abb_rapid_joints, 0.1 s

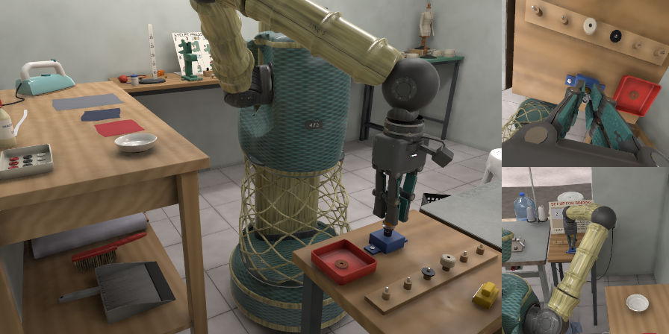R joints 130 16 43 91 -47 -64 28, 790 -35 79, 0 0 -100, 34 -94 0, 13. Torso joints 404. Base. Camera 1363 -382 420, -92 13 -38, 15 99 -1
MoveAbsJ [130.4,16.3,43.2,91.2,-46.8,-63.8,27.6], vmax, fine, tool0;
g_MoveTo 13.2;
Set_torso [404.3];
Set_base [0.0,0.0,0.0];

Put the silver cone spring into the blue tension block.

MoveAbsJ [130.4,16.3,43.2,91.2,-46.9,-63.6,27.7], vmax, fine, tool0;
g_MoveTo 7.5;
